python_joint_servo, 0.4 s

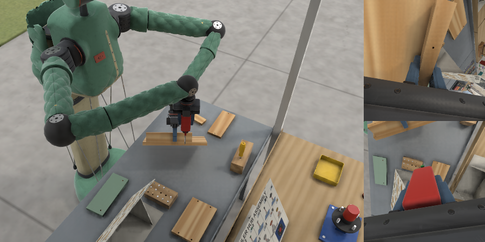R joints 103 47 -93 107 -79 92 -58, 750 -196 500, -2 3 -100, 88 47 0, 42. L joints 83 33 -111 122 40 -42 -40, 626 -76 203, 31 -55 -77, 38 -67 63, 18. Torso joints 851. Base. Camera 1259 -1173 1612, -34 62 -71, 87 49 2
right.servo_j([1.790, 0.823, -1.632, 1.868, -1.378, 1.601, -1.019])
right.gripper.move(0.042)
left.servo_j([1.451, 0.585, -1.938, 2.133, 0.697, -0.736, -0.701])
left.gripper.move(0.018)
torso.move(0.851)
base.move(0.000, 0.000, 0.000)

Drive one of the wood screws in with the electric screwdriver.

right.servo_j([1.799, 0.817, -1.635, 1.870, -1.385, 1.618, -1.011])
right.gripper.move(0.032)
left.servo_j([1.535, 0.371, -2.031, 2.001, 1.033, -0.882, -0.791])
left.gripper.move(0.001)
torso.move(0.850)
